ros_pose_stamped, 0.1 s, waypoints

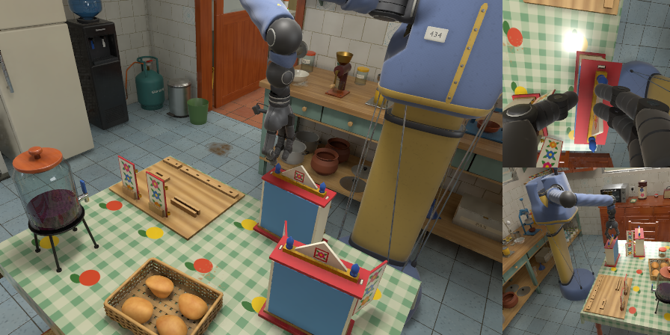R 636 -360 327, -6 4 -100, -100 7 6, 22, tips 0 -23 177, 15 21 178, -15 21 178. Base. Camera 1488 8 880, -74 -40 -55, -50 86 6
pose: {position: {x: 0.6365, y: -0.3599, z: 0.3271}, orientation: {x: 0.682, y: -0.731, z: -0.037, w: 0.007}}
gripper: {position: 0.0216}
thumb: {thumb_x: 0.0000, thumb_y: -0.0229, thumb_z: 0.1766}
index: {index_x: 0.0152, index_y: 0.0210, index_z: 0.1777}
middle: {middle_x: -0.0152, middle_y: 0.0215, middle_z: 0.1782}
base: {forward: 0.0000, left: 0.0000, turn_left: 0.000}

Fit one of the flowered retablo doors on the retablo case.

pose: {position: {x: 0.6660, y: -0.4434, z: 0.3093}, orientation: {x: 0.682, y: -0.730, z: -0.037, w: 0.011}}
thumb: {thumb_x: 0.0000, thumb_y: -0.0231, thumb_z: 0.1766}
index: {index_x: 0.0152, index_y: 0.0211, index_z: 0.1777}
middle: {middle_x: -0.0152, middle_y: 0.0216, middle_z: 0.1782}
base: {forward: 0.0000, left: -0.0002, turn_left: -0.001}
